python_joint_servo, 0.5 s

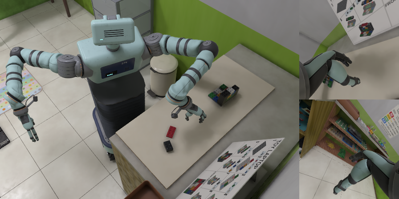R joints -56 50 65 134 106 -62 11, 263 -499 823, 0 0 -100, 100 0 0, 81, tips 13 -10 103, 18 89 104, 3 90 105. L joints 120 64 -91 106 -151 131 -107, 571 229 913, -3 5 -100, -52 -86 -3, 47, tips 13 -9 105, 20 -69 106, 5 -69 105. Torso joints 113. Base. Camera 1049 -216 1892, -55 24 -80, 41 91 0
right.servo_j([-0.977, 0.878, 1.137, 2.332, 1.855, -1.090, 0.189])
right.gripper.move(0.081)
right.move_thumb(0.013, -0.010, 0.103)
right.move_index(0.018, 0.089, 0.104)
right.move_middle(0.003, 0.090, 0.105)
left.servo_j([2.091, 1.115, -1.588, 1.847, -2.640, 2.291, -1.863])
left.gripper.move(0.047)
left.move_thumb(0.013, -0.009, 0.105)
left.move_index(0.020, -0.069, 0.106)
left.move_middle(0.005, -0.069, 0.105)
torso.move(0.113)
base.move(0.000, 0.000, 0.000)

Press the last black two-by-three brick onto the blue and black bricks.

right.servo_j([-0.982, 0.874, 1.153, 2.335, 1.870, -1.093, 0.185])
left.servo_j([2.218, 0.607, -1.797, 1.305, -2.370, 2.317, -1.665])
left.move_thumb(0.013, -0.010, 0.105)
torso.move(0.111)
